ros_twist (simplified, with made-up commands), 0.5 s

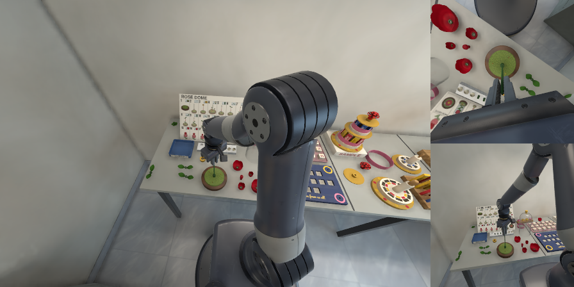R 400 204 181, 0 0 -100, -74 67 0, 10. Base. Head 6 50. Camera 17 162 779, 63 6 -77, 10 -100 0

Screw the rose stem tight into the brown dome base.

twist: {linear: {x: 0.001, y: 0.000, z: 0.001}, angular: {x: 0.02, y: 0.00, z: 0.79}}
gripper: {position: 0.016}
cmd_vel: {linear: {x: 0.000, y: 0.000}, angular: {z: 0.000}}
head: {pan: 0.00, tilt: 0.00}
